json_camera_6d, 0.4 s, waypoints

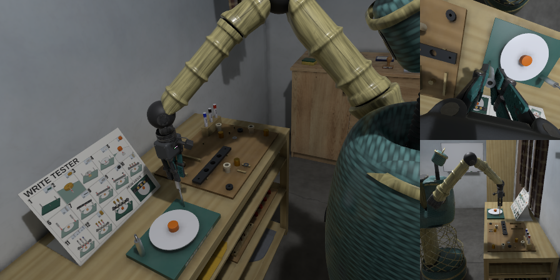R -119 117 1016, 13 84 53, -52 51 -69, 15. Base. Camera 794, -13 -84 -53
{"arm": {"position": [-0.119, 0.117, 1.016], "rotation": [0.847, 0.184, -0.499, -0.516, 0.510, -0.688], "gripper": 0.015}, "base": [0.000, 0.000, 0.000]}

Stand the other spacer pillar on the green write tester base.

{"arm": {"position": [-0.117, 0.124, 1.020], "rotation": [0.847, 0.184, -0.499, -0.516, 0.511, -0.687], "gripper": 0.000}, "base": [0.000, 0.000, 0.000]}
